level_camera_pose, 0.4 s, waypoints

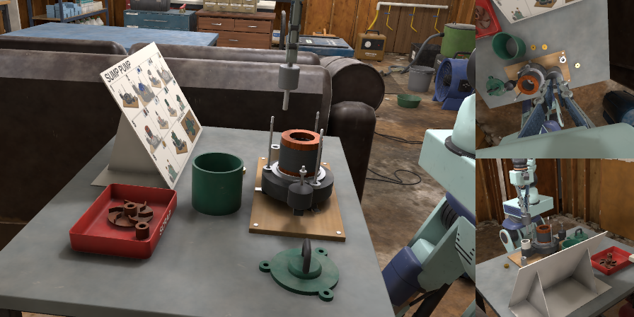R 133 184 1033, 0 100 1, 9 -1 100, 11. Base. Camera 481, 2 40 92, 100 -5 0
R533546508500600501509499600011 B500500500

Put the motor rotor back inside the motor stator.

R539545479499600500509500600007
